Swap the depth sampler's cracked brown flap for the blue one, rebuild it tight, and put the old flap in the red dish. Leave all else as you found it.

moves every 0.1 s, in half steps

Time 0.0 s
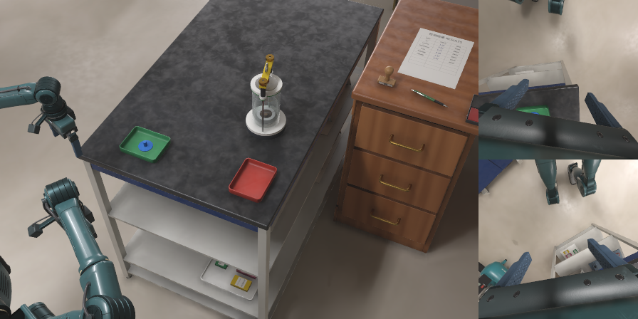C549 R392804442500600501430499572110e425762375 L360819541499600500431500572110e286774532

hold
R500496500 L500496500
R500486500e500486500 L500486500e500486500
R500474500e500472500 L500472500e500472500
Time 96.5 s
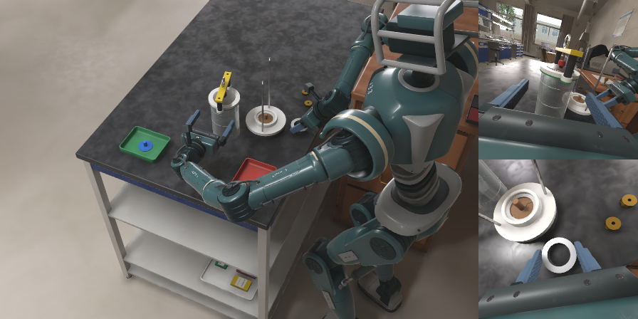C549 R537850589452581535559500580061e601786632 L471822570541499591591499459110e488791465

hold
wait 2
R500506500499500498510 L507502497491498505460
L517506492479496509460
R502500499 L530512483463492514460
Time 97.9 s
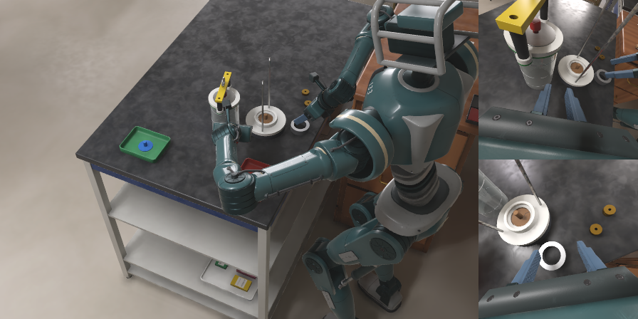C549 R542842593453581535561500580071e606781636 L490827563514566574598499482027e489763452

R516488533 L532504505483478501500
R516488536500502500500 L532504508486478501500
R517488537500504500500 L532502511486476501500
R521488539e541478516 L537504514487470500500
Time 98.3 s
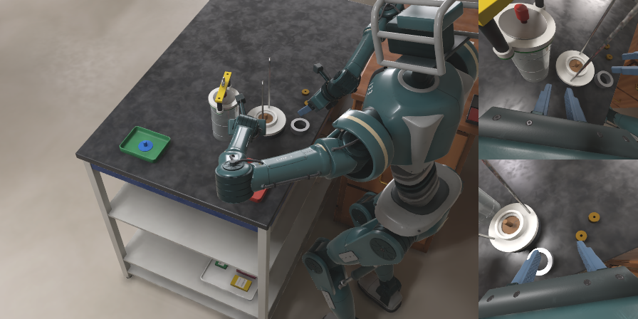C549 R545839601454581536562500578071e614778640 L497828564502574567600499498027e487760458

R522486544500504500500 L543502519492464499500
R523486548500504500500 L547500524494460499500
R527484556500504500500 L556502532493452498500
R532480566500504500500 L570502539492442496500
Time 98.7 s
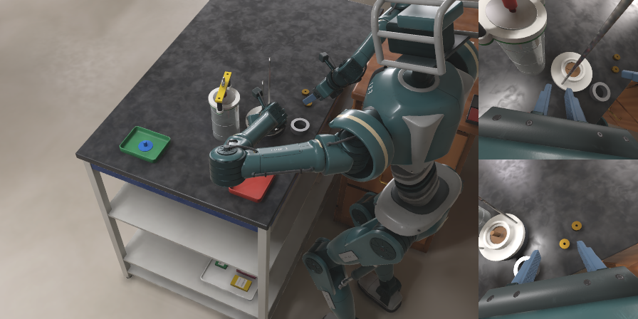C549 R551836612455581538564500577071e627773644 L508828570483578560596499529027e483762474

R536478574500506500500 L572502542493436498500e501512681
R537476575500506500500 L565502543495432497500e523516682
R536478574500506500500 L540504547498432497500e538520656
R535478572500506500500 L512510550499434498500
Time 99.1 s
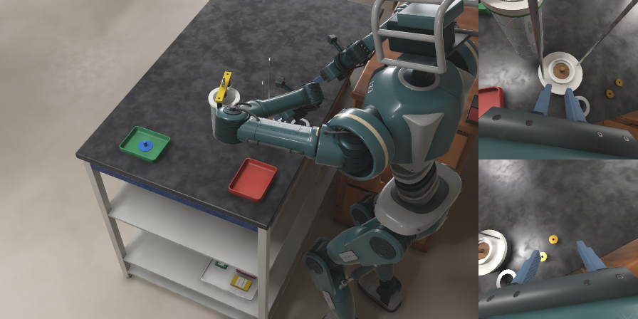C549 R559831628456581539568501574071e645768645 L521829580459581541570499571027e486766512

R532480562 L490510549500440500500
R524484550500504500500 L481508543500448500500
R515492532e526490497 L481508531500464500500
R507496515 L490504516501482502500
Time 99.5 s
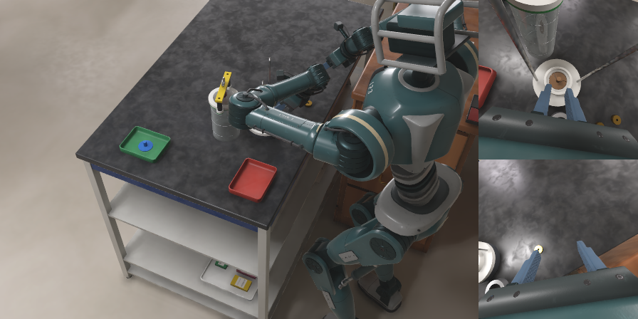C549 R564827640457581540569501572071e656766643 L519831589446581522538500592027e494771527

L495500507501492502500
hold
R500500500
hold
hold
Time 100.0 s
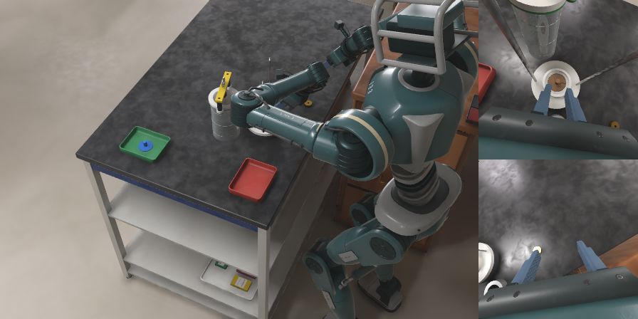C549 R564827640457581541570501572071e657766643 L518831590445581521535500594027e495771528

L494508502
L488516504
L481528505
L476538509
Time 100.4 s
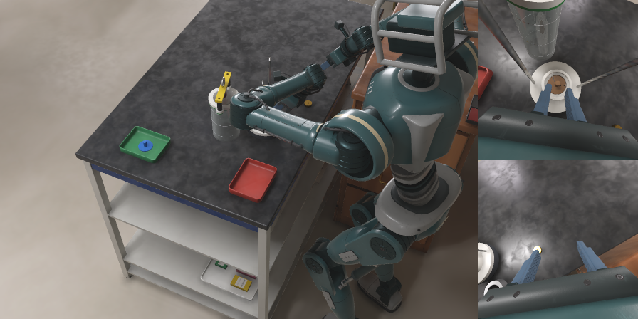C549 R564827640457581541570501572071e657766643 L516835591445581521535500594027e494773527

L475538510500502500500
L476534509
L481526508
L487520506
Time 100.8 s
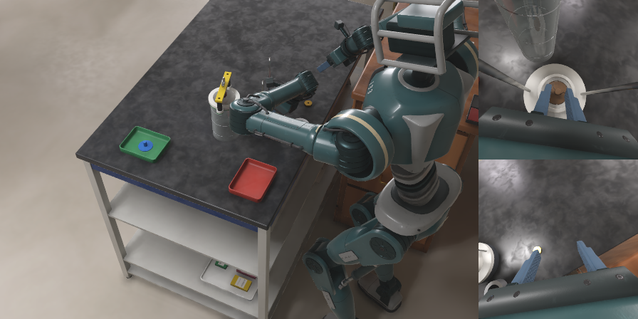C549 R564827640457581541570501572071e657766643 L510842593445581521535500594027e494776526

L493512503
L496506501
hold
hold
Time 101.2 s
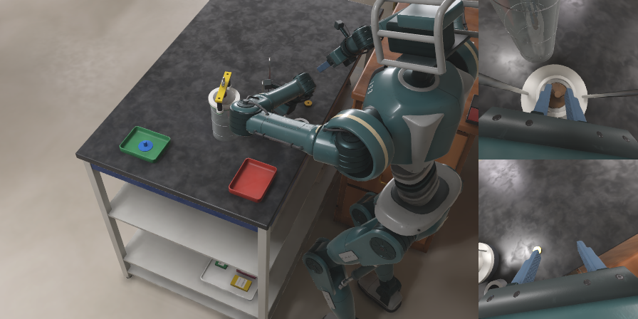C549 R564827640457581541570501572071e657766643 L509844593445581521536500593027e494777526

L500500500500500500473
hold
hold
hold
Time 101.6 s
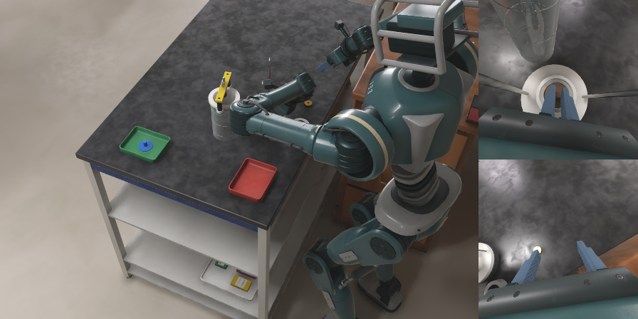C549 R564827640457581541570501572071e657766643 L509844593445581521536500593011e494777526

hold
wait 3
L500494500
L500488500
L500478500
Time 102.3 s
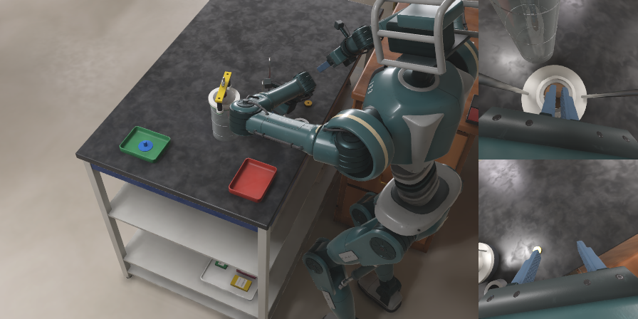C549 R564827640457581541570501572071e657766643 L509843593445581521536500593010e494776525

L503470498
L518472493500504500500
L535478490500512500500e501484504
L560490483500520500500e505490509
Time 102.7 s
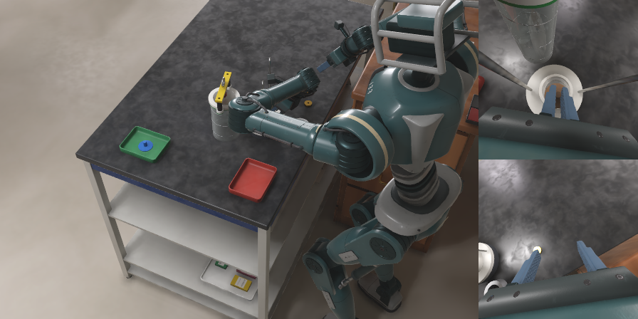C549 R564827640457581541570501572071e657766643 L513837592446581524540500592010e493773525

L577500474500528500500e503496507
L562504466498532501500
L533506458498536501500
L494506451500540500500
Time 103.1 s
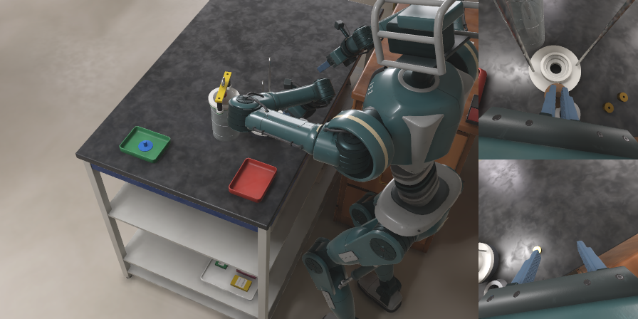C549 R565827640457581541570501572071e657766643 L526837584453581536561500580010e492772524

L464506442499544498500
L444504437499546498500e450468361
L436504436500546500500e462466344
L433502433500548500500
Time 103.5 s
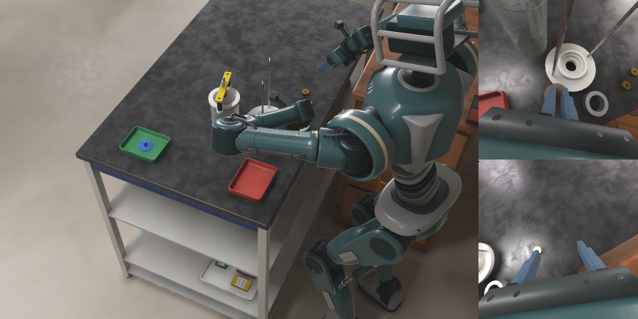C549 R564827640457581541570501572071e657766643 L515838571468581549584500554010e482766495

L435502432499546498500
L442502431499544498500e523502333
L449502430500542500500e539520344
L460502424501538502500e549516363
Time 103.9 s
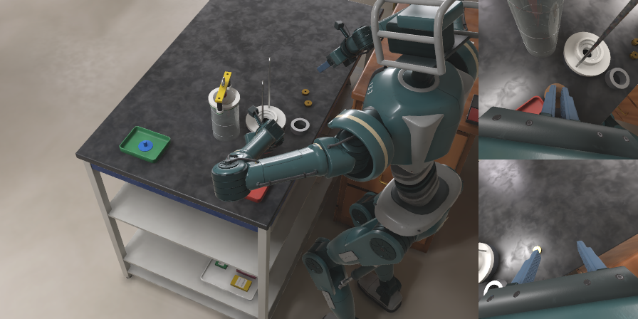C549 R564827640457581540570501572071e657766643 L502839555487581557597499523010e487766458

L473500422501532502500e555510387
L485500420500528500500e562510399
L495500420498524501500
L500500426498520501500
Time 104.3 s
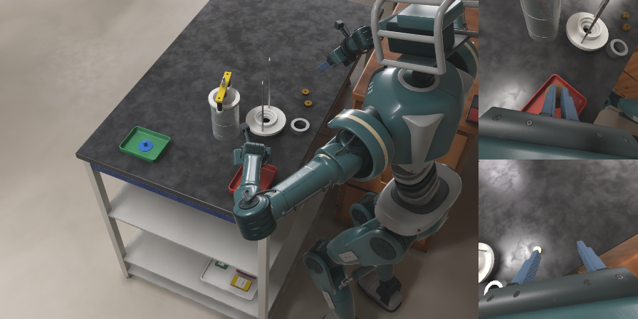C549 R564827640457581540570501572071e657766643 L498839538499581559600500502010e500768435

L504500441500516500500
L503500462500510500500
L501500479498506501500
hold
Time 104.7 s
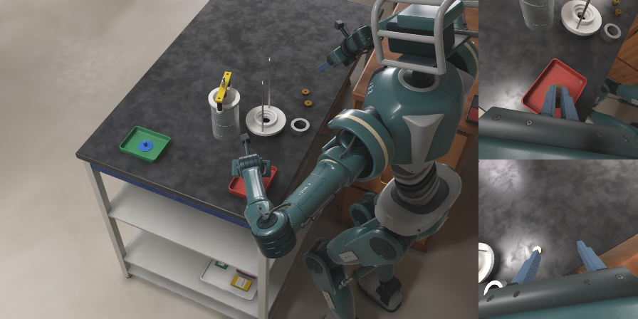C549 R564827640457581541570501572071e657766643 L499838528504581559600500494010e509769426

hold
hold
hold
hold
L500506503
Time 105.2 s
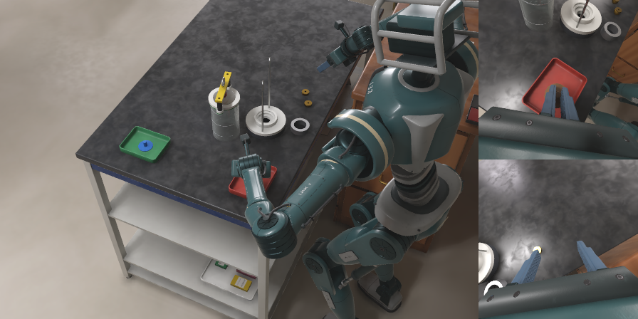C549 R564827640457581541570501572071e657766643 L499838528504581558600500494010e509769426

L501514507
L503526513
L503534516
L500534516
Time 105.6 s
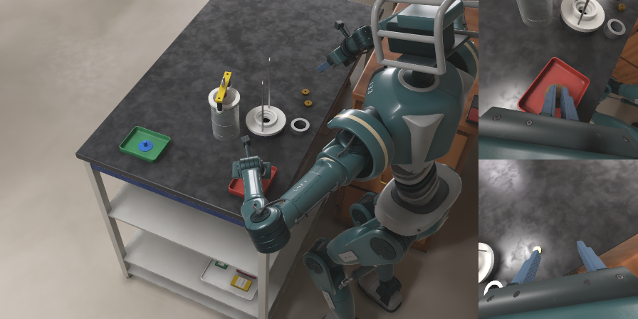C549 R564827640457581541570501572071e657766643 L499844531504581559600500494010e505769430

L502532512
L501526507
L501520502
L500514500
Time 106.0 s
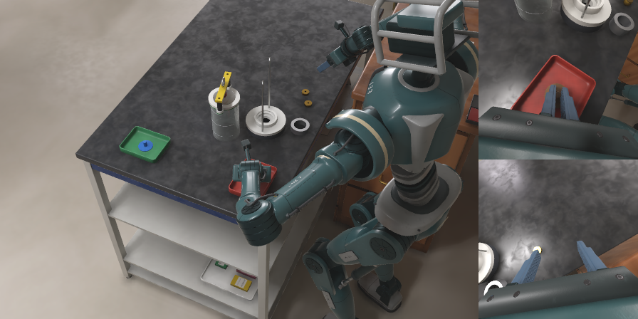C549 R564827640457581541570501572071e657766643 L500850532504581558600500494010e501769434

L500510500
hold
hold
hold
L499506498500500500516
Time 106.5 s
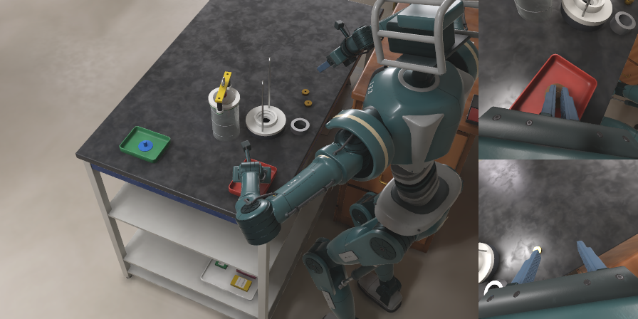C549 R564827640457581541570501572071e657766643 L499850533504581559600500494010e500769435

hold
L500502500
hold
L500496497
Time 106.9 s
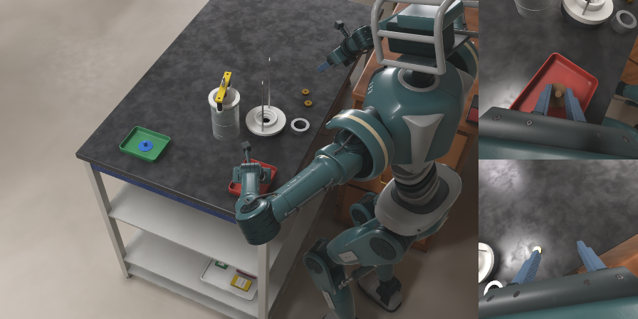C549 R564827640457581541570501572071e657766643 L499851532504581559600500494026e500769435

L499492496
L498484491
L497478484
L486474488500496500500
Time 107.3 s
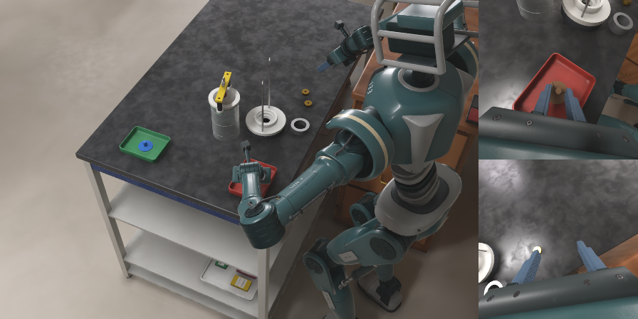C549 R564827640457581541570501572071e657766643 L499848530504581559600500494026e504769431

L467476506500492500500
L443482525500486500500
L424486540499482498500
L413488549499478498500
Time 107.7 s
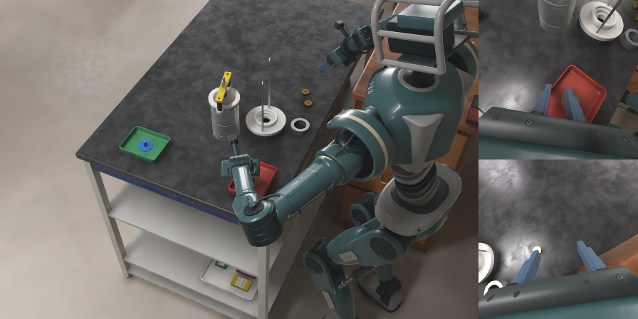C549 R564827640457581541570501572071e657766643 L487844535498581559600500503026e500768435

L412486553500476500500
L410486551501476502500
L409488550501474502500
L408490548500472500500
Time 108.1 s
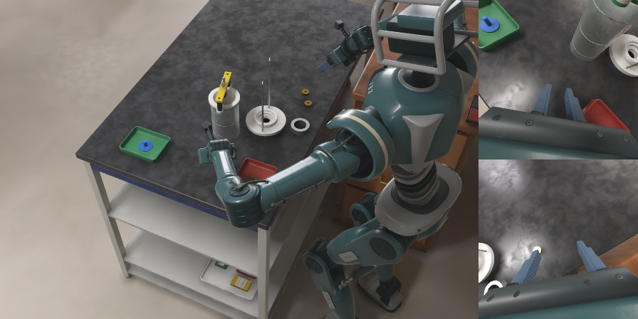C549 R564827640457581541570501572071e657766643 L467841546488581557598499522026e492768447

L407492547498468501500e467492565
L407494544498464501500e473492568
L403492542501460502500e475494568
L402494537501458502500e478496572
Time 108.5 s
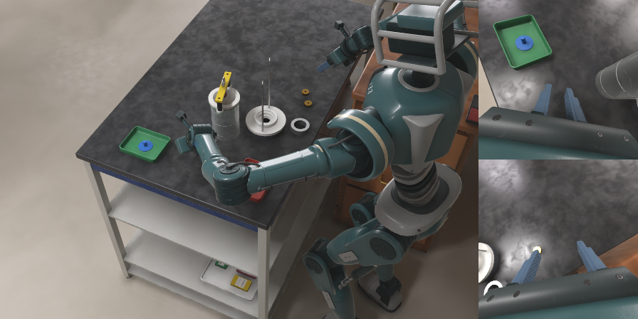C549 R564827640457581541570501572071e657766643 L447840556473581552588499547026e485766462

L401496536500456500500
L402496535500452500500
L407494531500448500500
L422494524500452503500
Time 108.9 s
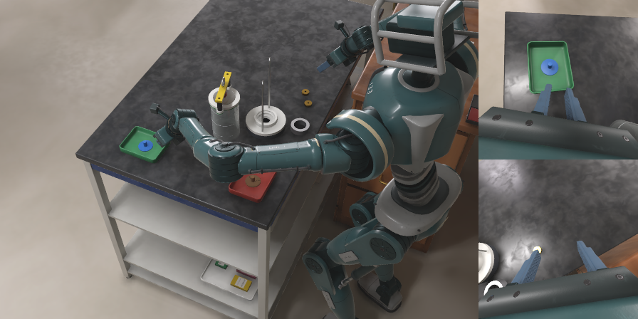C549 R564827640457581541570501572071e657766643 L425839564457582539566499575026e482767480

L444494514500464503500
L468498505500478503500
L486500501
L497500500500498500500
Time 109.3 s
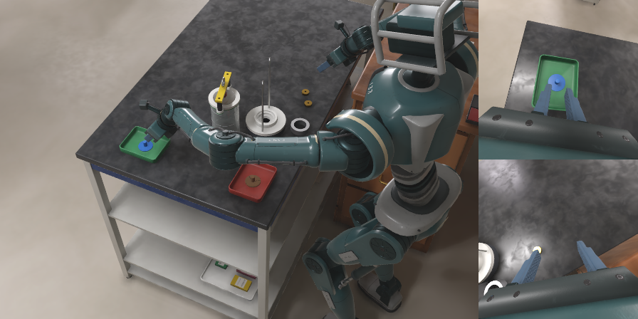C549 R564827640457581541570501572071e657766643 L417838566450581530551500586026e482768489

hold
hold
hold
L495508504
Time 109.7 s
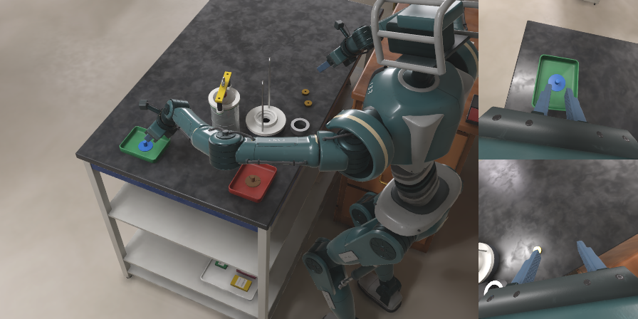C549 R564827640457581541570501572071e657766643 L417838566450581530551500586026e482768489

L489516506
L483528511
L477538513
L476540514
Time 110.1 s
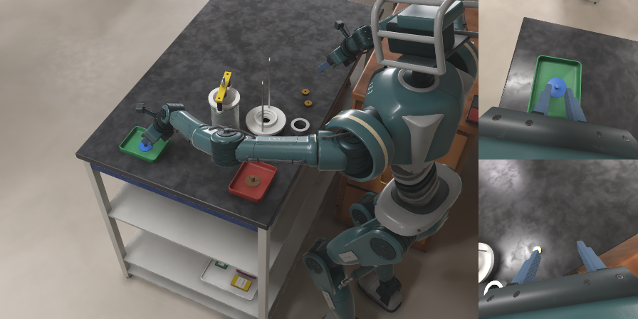C549 R564827640457581541570501572071e657766643 L413845569450581530551500586026e483773495

L477536513
L483528511
L488520507
L491512505
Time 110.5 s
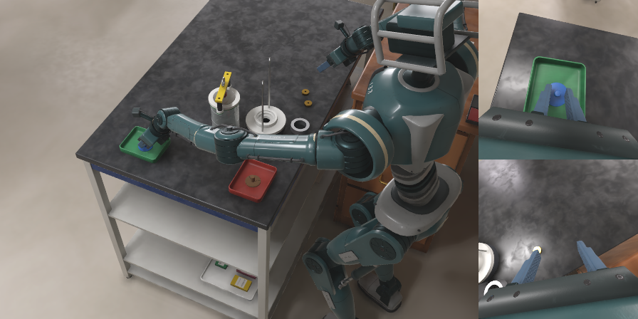C549 R564827640457581541570501572071e657766643 L409851571450581530551500586026e485779502

L494508502
hold
hold
L500500500500500500474
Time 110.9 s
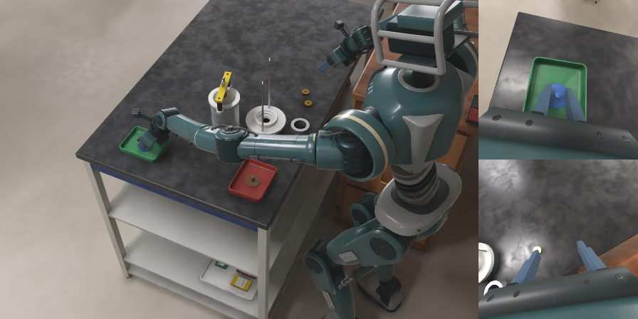C549 R564827640457581541570501572071e657766643 L409851571450581530551500586025e485780503

hold
hold
hold
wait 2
L500494500
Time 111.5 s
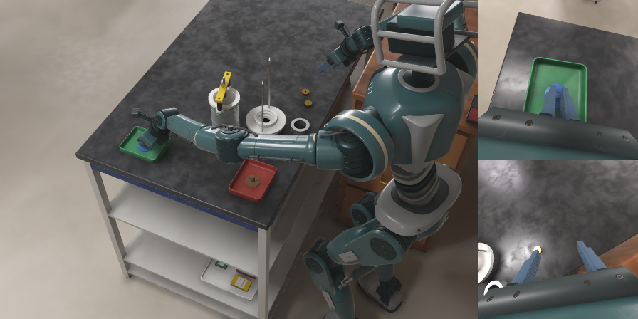C549 R564827640457581541570501572071e657766643 L409851571450581530551500586010e485780504

L500488500
L500478500
L502468499
L516468495
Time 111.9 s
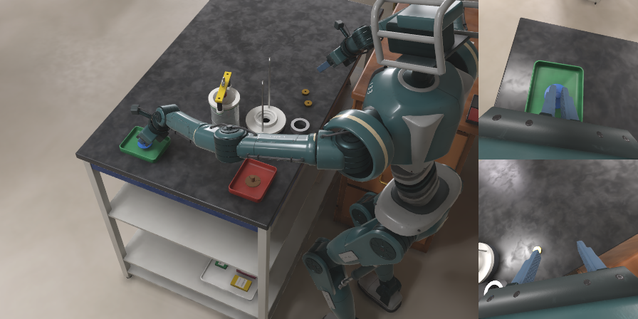C549 R564827640457581541570501572071e657766643 L409846571450581530551500586010e484777502

L537474488500498500500
L562482478
L583488472500498500500e491462431
L592492468499496498500e496466434
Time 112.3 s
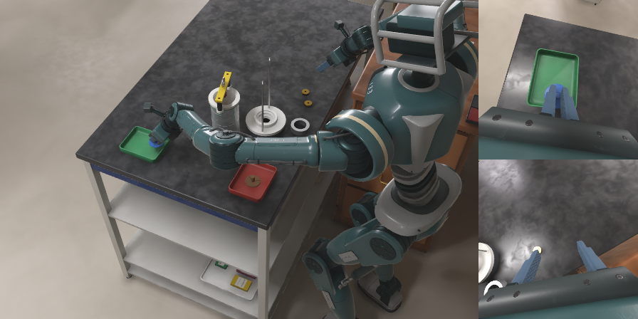C549 R564827640457581540570501572071e657766643 L422842567449580530550500587010e482769488

L595494468499496498500e501478440
L596494469e502490445
L597496468499498498500e504494451
L595494468499496498500e505496458
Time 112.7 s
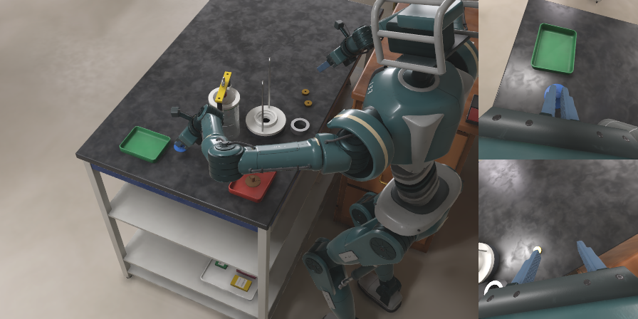C549 R564827640457581541570501572071e657766643 L443840560448581528548500588010e482765476

L595494468500496500500e507496467
L595494468
L596494469499498498500
L594494473499496498500
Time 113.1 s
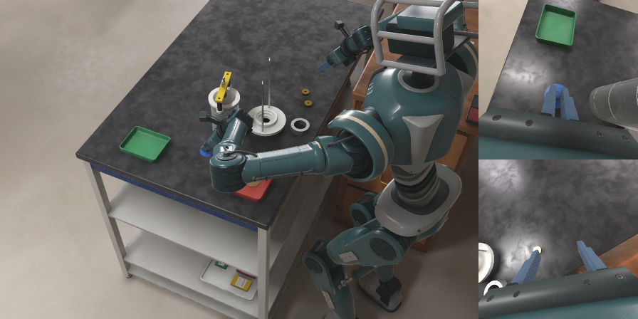C549 R564827640457581541570501572071e657766643 L464838553448581528546499589010e484765468

L593496479
L589498490499496498500e496500524
L588498501
L585498517500498500500
